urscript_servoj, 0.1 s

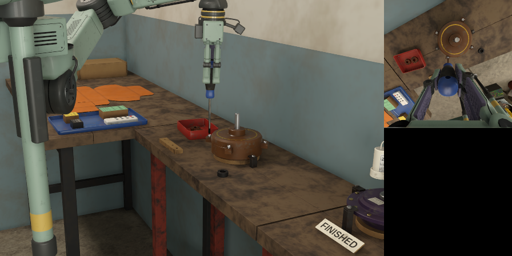R joints -37 116 72 103 60 101 -28, 630 -157 1024, -2 1 -100, -71 -70 0, 31. Torso joints 603. Base. Camera -400 -1068 1282, 69 66 -28, 69 -72 0
servoj([-0.6481, 2.0210, 1.2502, 1.7969, 1.0417, 1.7688, -0.4821])
rq_move(190)
set_torso([0.603])
set_base([0.000, 0.000, 0.0000])

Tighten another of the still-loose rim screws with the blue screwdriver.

servoj([-0.6550, 2.0244, 1.2519, 1.7928, 1.0321, 1.7610, -0.9874])
rq_move(209)
set_torso([0.602])
